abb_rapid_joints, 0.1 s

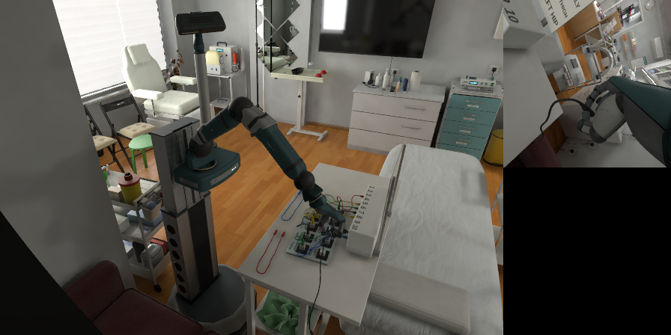R joints 6 43 89 5 -34, 740 -73 1103, 15 -35 -92, 94 35 2, 0, tips 17 35 106, 21 56 107, 7 45 63. Torso joints 796. Base. Camera 1026 -962 1915, -51 71 -49, 82 57 -3
MoveAbsJ [5.7,42.6,88.5,5.3,-33.7], vmax, fine, tool0;
g_MoveTo 0.4;
Set_thumb [17.5,35.5,105.5];
Set_index [20.6,56.3,106.8];
Set_middle [6.6,45.5,62.8];
Set_torso [795.5];
Set_base [0.0,0.0,0.0];

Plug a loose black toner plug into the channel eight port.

MoveAbsJ [5.3,36.3,91.8,7.4,-36.6], vmax, fine, tool0;
g_MoveTo 0.0;
Set_thumb [19.2,45.7,100.3];
Set_index [20.5,46.4,101.3];
Set_middle [6.7,45.5,62.7];
